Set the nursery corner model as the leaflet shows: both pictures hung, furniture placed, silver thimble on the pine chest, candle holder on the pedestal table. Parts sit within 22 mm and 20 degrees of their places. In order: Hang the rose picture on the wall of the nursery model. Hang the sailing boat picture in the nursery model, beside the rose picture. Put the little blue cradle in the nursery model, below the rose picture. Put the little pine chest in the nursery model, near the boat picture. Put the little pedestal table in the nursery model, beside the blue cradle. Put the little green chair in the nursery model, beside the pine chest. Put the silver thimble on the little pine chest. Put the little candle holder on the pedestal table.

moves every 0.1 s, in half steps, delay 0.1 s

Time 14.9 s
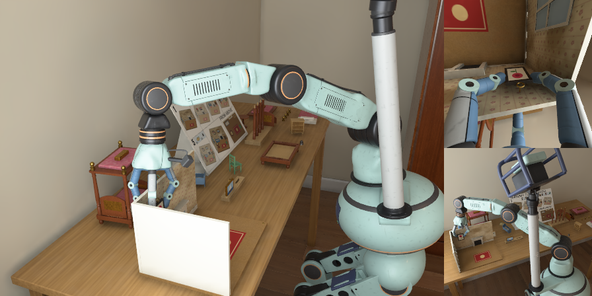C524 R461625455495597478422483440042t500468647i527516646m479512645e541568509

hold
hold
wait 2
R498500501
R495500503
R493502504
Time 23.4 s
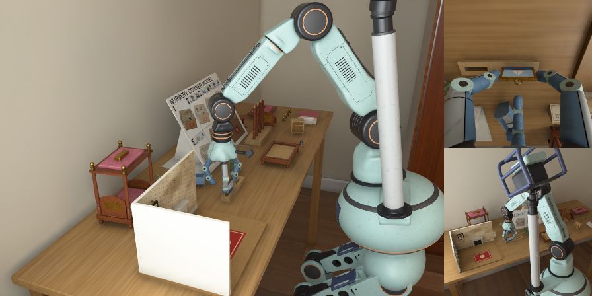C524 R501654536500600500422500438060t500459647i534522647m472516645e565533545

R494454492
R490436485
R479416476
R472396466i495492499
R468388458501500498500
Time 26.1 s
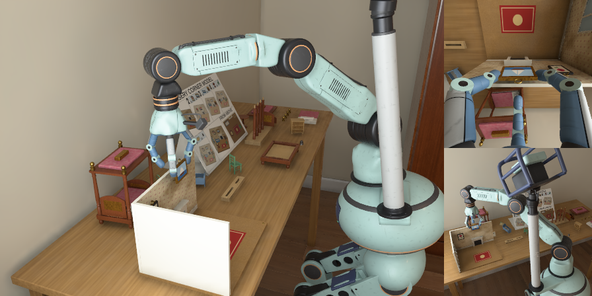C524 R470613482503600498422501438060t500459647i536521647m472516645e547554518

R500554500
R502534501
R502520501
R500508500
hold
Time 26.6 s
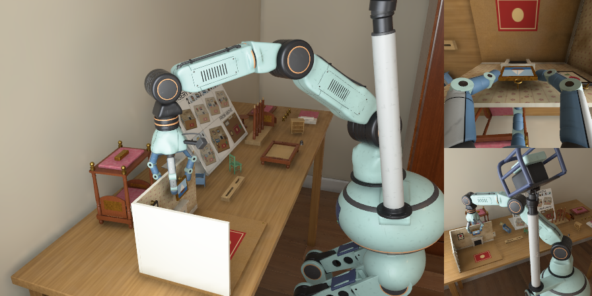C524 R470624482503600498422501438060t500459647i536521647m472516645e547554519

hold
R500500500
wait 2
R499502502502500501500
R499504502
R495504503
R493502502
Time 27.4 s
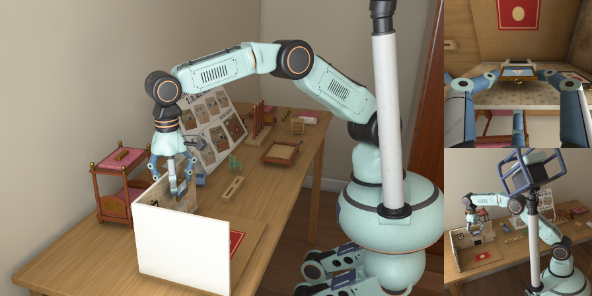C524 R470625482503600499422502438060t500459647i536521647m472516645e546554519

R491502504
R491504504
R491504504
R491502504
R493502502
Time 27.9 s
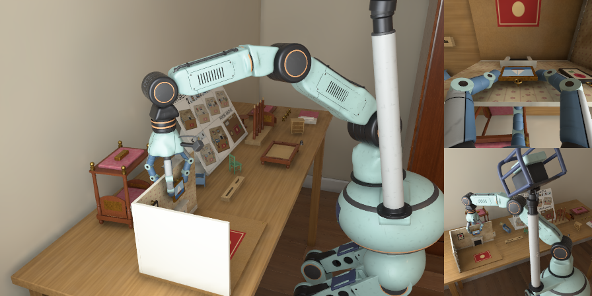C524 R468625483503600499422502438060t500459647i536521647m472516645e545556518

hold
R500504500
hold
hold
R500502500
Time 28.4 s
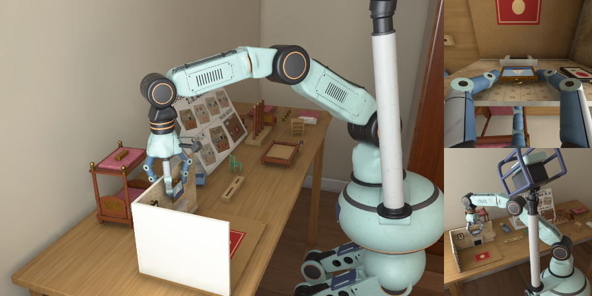C524 R467626483503600499422502438060t500459647i536520647m472516645e544557518

hold
Ri493492498
Rt500505499i495494498
Rt500502500i498498500
Rt500499500i501501500m499501500
Rt500497500i503501500m497502500
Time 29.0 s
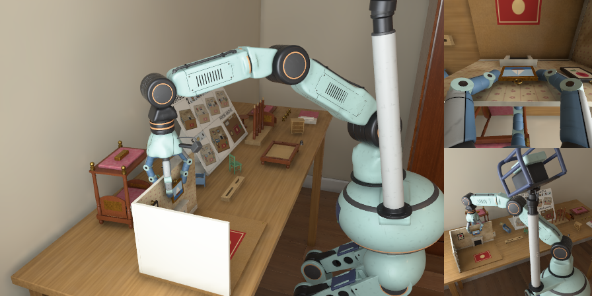C524 R467626483503600499422502438062t500458647i536521647m472516645e544557518

Rt500495500i505502500m495503500
Rt500492500i507503500m488507501
Rt500495500i504502500
Rt500499500i501501500m492504501
Rt500501500m496502500
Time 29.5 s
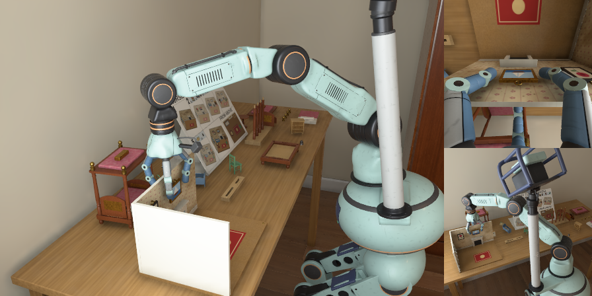C524 R467626483503600499422502438079t500451647i542524647m461523646e544557518

hold
hold
R500494500
R500490500
R502482499
R505478497
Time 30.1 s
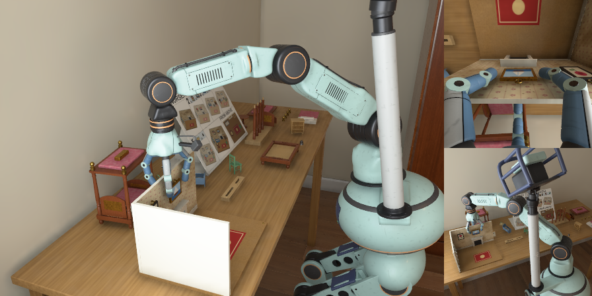C524 R467625483503600499422502438080t500452647i542524647m459524646e544557518

R505474497
R504474499501500498500
R504474499
R506476500
R506474500
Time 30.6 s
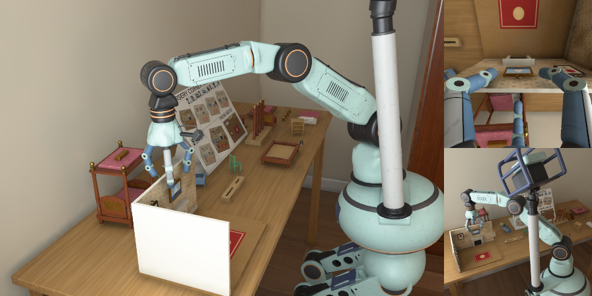C524 R468617483503600499422502438080t500452647i542524647m459524646e546555518

R507472506t500506500i495497499m505497500
R508470517500504500500t500512500i490494499m510494500
R511468530502510501500t500512500i489494500m510494500
R513466545502518501500t500512500i490494500m510494500
R514466555502524501500t500512500i490494500m510494500
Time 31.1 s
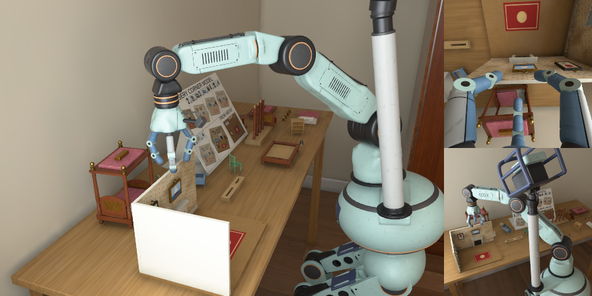C524 R471610487503600500419502442059t500463647i533519647m467519646e548552520

R514470564504528501500t500512500i489494500m510494500
R510476571504532501500t500512500i490494500m510494500
R507486574504536501500i489494500m510494500
R503496575506538500500t500506500i495497500m504498500
R499506574506540500500t500504500i495497500m505497500
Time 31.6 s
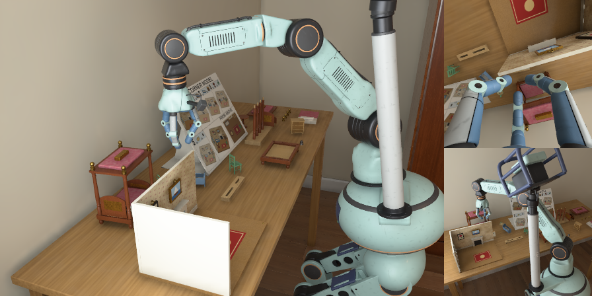C524 R473604508502600502404503472024t500480647i517510647m482510647e555542531

R497516574506542502500t500504499i497498499m504498499
R495524573505542503500t500506498i493496497m508496497
R494530569505542503500t500501500i499500500m501499500
R495536565505542503500t500498501
R496542563505542503500t500497501
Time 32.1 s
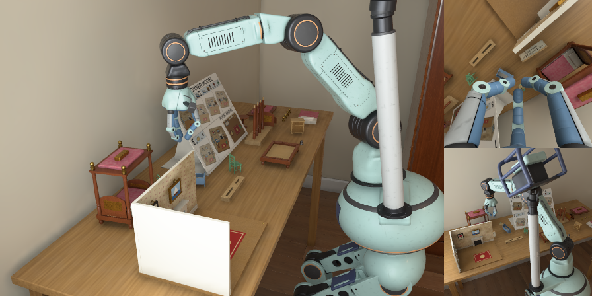C524 R472610525502600505400501507014t500485646i513508646m487508646e556540537

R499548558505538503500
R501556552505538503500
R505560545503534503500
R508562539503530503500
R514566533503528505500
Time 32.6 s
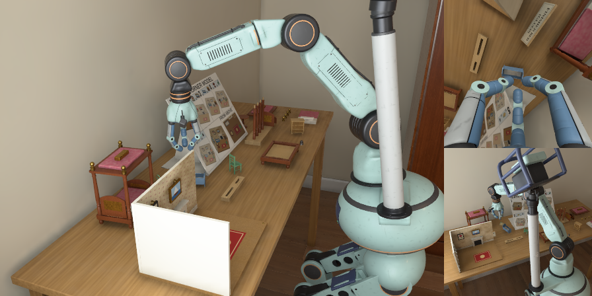C524 R473626540501600509410498543018t500483647i514509647m485508646e555540543

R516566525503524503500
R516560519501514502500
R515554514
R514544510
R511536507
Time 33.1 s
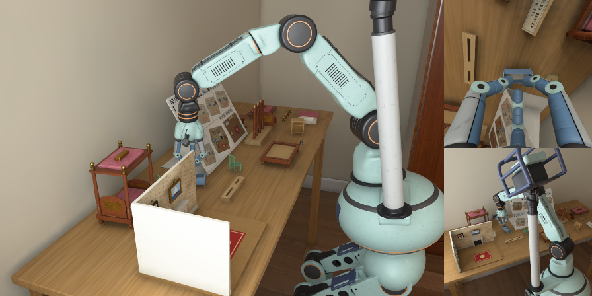C524 R477640545501600510416495553018t500483647i514509647m485508646e555541545

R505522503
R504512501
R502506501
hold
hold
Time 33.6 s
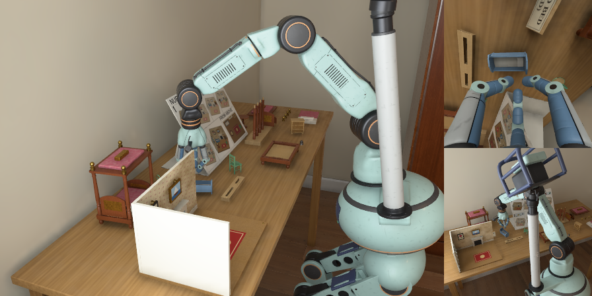C524 R478645546501600510415495553018t500483647i514509647m485508646e554542545

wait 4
R492492506501494498500
R482480514501486498500
R465462524501470498500
R453444531499454496500
R452434527500440494500
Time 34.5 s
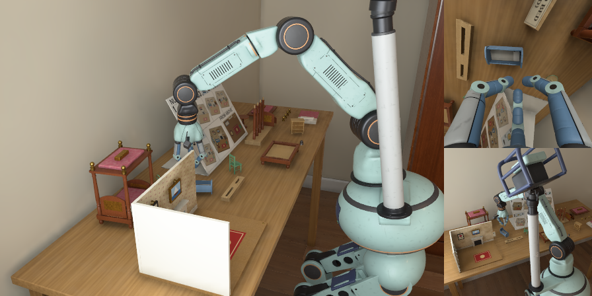C524 R473639550500599510408496539018t500483647i514509647m485508646e552544547

R457428515500432494500
R472430495500430494500
R487434478500430494500
R504444460500430494500
R521460450500430494500
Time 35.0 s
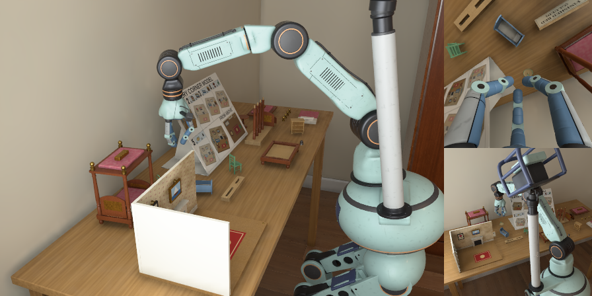C524 R465620549500600510403503477018t500483647i514509647m485508646e551545545

R537482448500430494500
R544500450500432494500
R547524456500430492500
R547546465498428491500
R542566476498428491500
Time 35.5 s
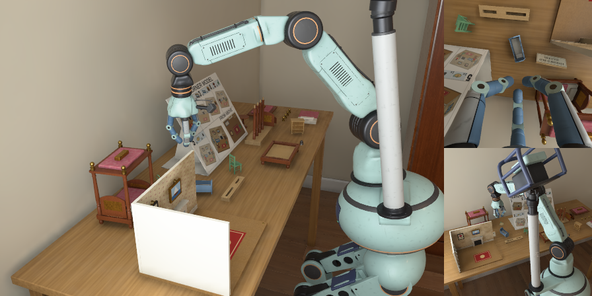C524 R474619537500599510432508427018t500483647i514509647m485508646e558538542

R535578484498430493500
R526584495500436494500
R516582502500446494500
R507562504499464496500
R503536503501480498500
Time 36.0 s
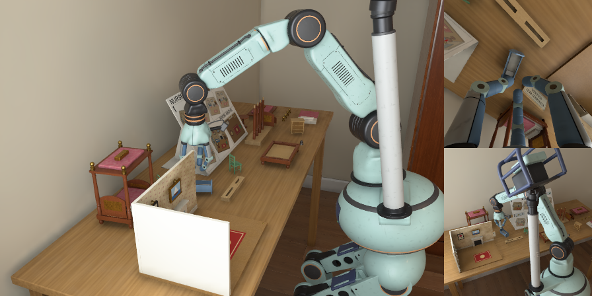C524 R483641534501599510491510401018t500483647i514509647m485508646e557539541

R502518501500490500500
R500510500
hold
hold
hold
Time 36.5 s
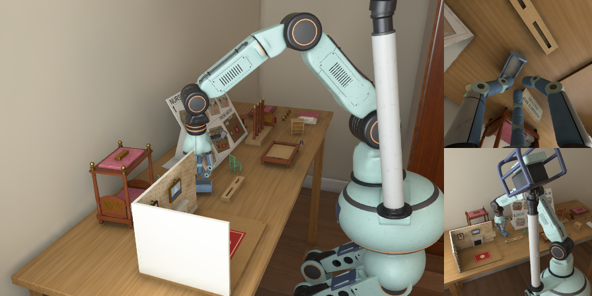C524 R483645534500600510498510401018t500483647i514509647m485508646e557539541

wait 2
R500504500
R502512501500498500500
R502524501
R501532502500498500500
R501536504
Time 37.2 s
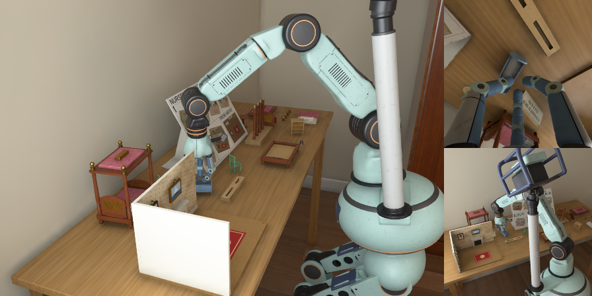C524 R483649534500600510499510401018t500483647i514509647m485508646e556540541

R501534504
R499526502
R500516500
R500508500
hold
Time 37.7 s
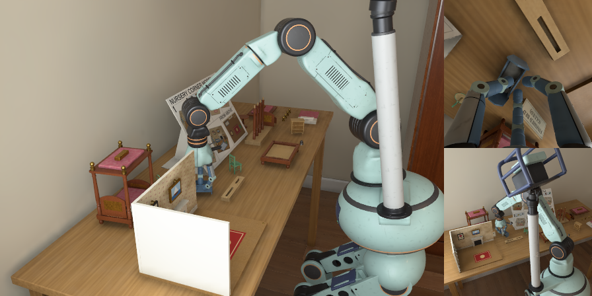C524 R483655535500600510499510401018t500483647i514509647m485508646e553543541

hold
Rt500505500i496497500m504498500
hold
Rt500505500i496497500m504498500
Rt500505500i495497500m505498500
Rt500505500i495497500m504498500
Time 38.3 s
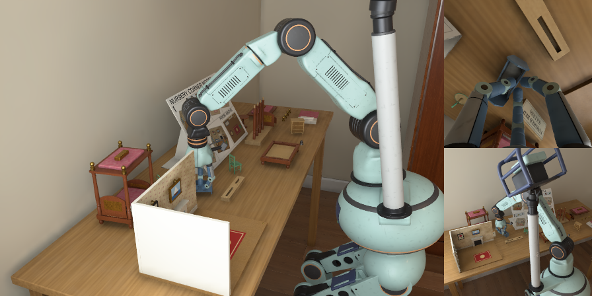C524 R483656535500600510499510401009t500488647i511506647m489506647e553543541

Rt500501500i495497500m505497500
Ri495496499m500499499
Rt500506497i495496496m505496497
Rt500511495i490494493m510494494
Rt500514493i488492490m514492491
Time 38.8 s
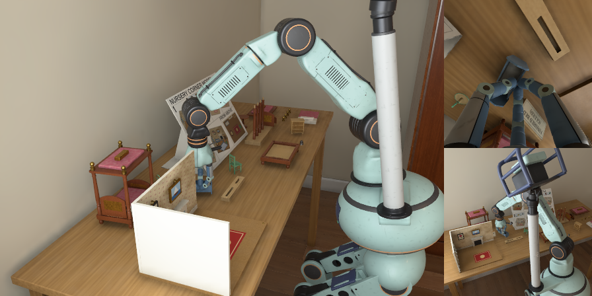C524 R483656535500600510499510401002t500489647i506504647m492505646e553543541

Rt500512494
Ri488492492
Ri488492492
hold
hold
R504488499
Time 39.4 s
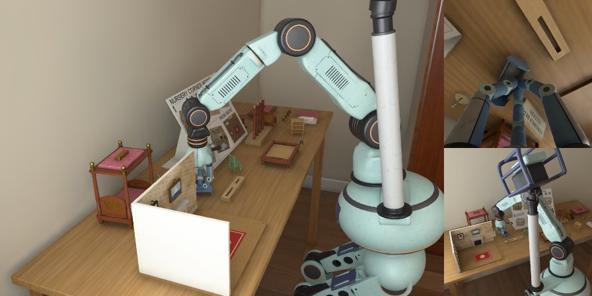C524 R483656535500600510499510400000t500491647i506504646m494505646e553543541

R509474496
R528456487
R550442474
R570428454
R577424435500498500500
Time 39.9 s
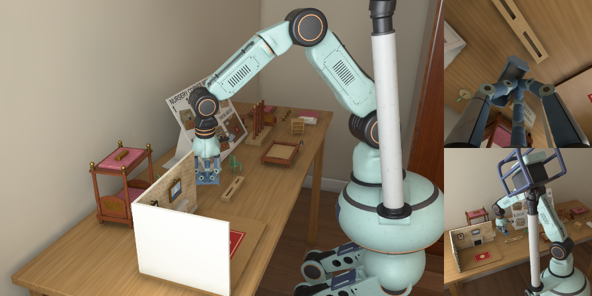C524 R491645531500599510499510401000t500491647i506504646m494505646e560537541

R563438409498482499500
R541458385499466498500
R509478370499450498500
R486488366498440499500
R467494367498434499500
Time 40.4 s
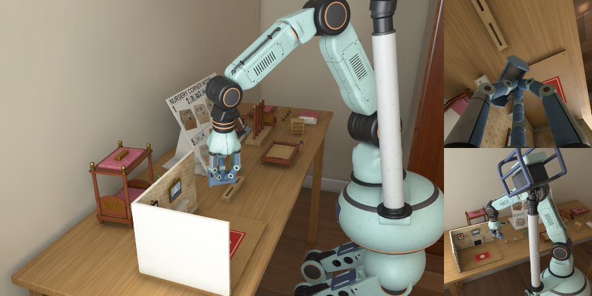C524 R501633503497600509527510404000t500491647i506504646m494505646e572529535

R457496371500432500500
R451502373499430502500
R446506376499432502500
R439518378501436502500
R436532388501444504500
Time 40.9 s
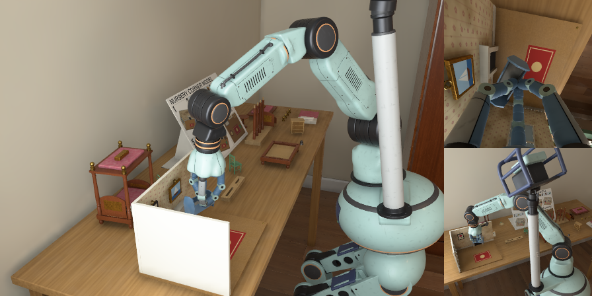C524 R487633465491599507582511443000t500491647i506504646m494505646e558545512

R439550409501458504500
R446564436501472502500
R464556466499484502500
R480538489
R490520499
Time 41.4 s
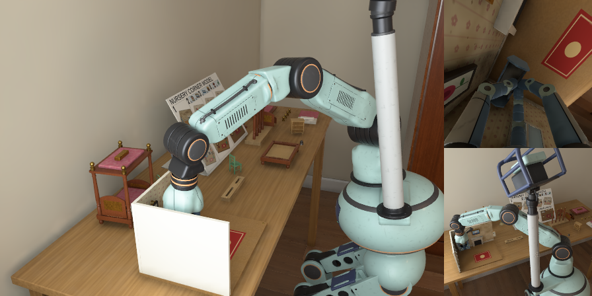C524 R476645450489599506593513464000t500491647i506504646m494505646e549562500

R494512500
hold
hold
hold
hold
hold
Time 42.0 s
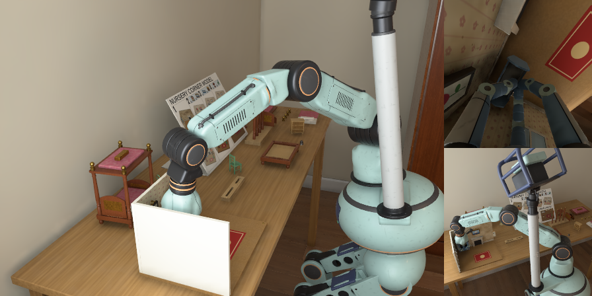C524 R475647450488599505592513464000t500491647i506504646m494505646e548564500

R498506499
R496512501
R493522502
R493528502
R494524500
R498516499
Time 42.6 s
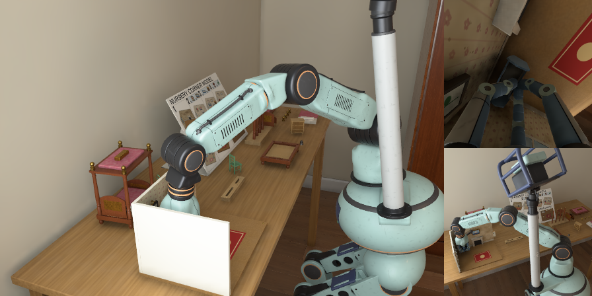C524 R474652451488599505592513464000t500491647i506504646m494505646e547567499

R500508500499500502500
hold
hold
Rt500509495i491494494m509494494
Rt500503498i497498498m503498498
Rt500499500i501500500m499500500
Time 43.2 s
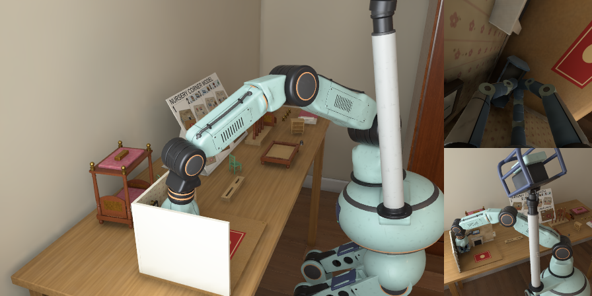C524 R474653451487599505592514464000t500491647i506505646m494505646e547566499

Rt500497500i503501500m497501500
Rt500495500i504502500m496502500
Rt500495499i505503500m495502500
Rt500495500i505502501m496502501
Rt500498500m497501501
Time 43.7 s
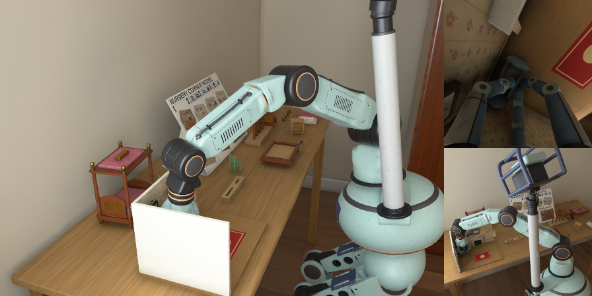C524 R474654451487599505592514464012t500484646i511507646m489507646e547567499

Rt500500501
Rt500501500
Rm499500500
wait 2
R502488499
R504474499
R507462498
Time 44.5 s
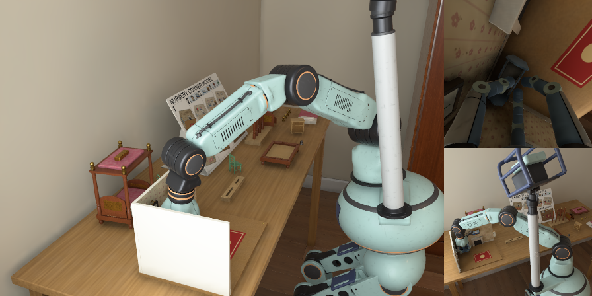C524 R474652450487599505592514464014t500484646i513508647m487508646e547566499

R510454501t500494500i506503500m495503500
R518440517t500482500i516509500m484509500
R531432539t500475500i525515500m475515500
R546438570501502498500t500474500i524514500m476514500
R555452597501504498500
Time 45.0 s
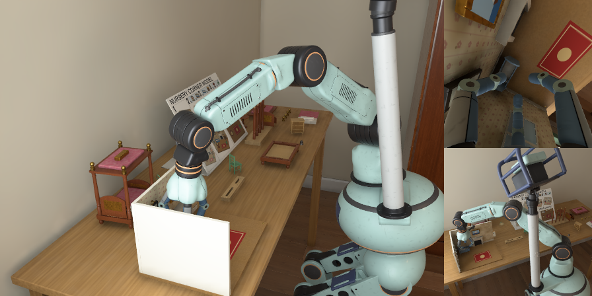C524 R481636458487599505592514463063t500460647i534520647m466520647e554550508

R559468613500512500500
R562478618500520500500
R560486617501526498500
R558492617501532498500
R558496619501536498500
